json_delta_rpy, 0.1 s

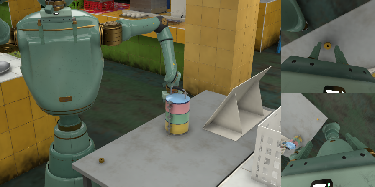R 348 9 1328, 0 0 -100, 0 -100 0, 110. L 28 559 808, -1 0 -100, 2 100 0, 44. Base. Camera 1684 70 1661, -90 17 -40, 19 98 -1

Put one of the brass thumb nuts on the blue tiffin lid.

{"left": {"position": {"x": 0.0, "y": -1.2, "z": -3.7}}}
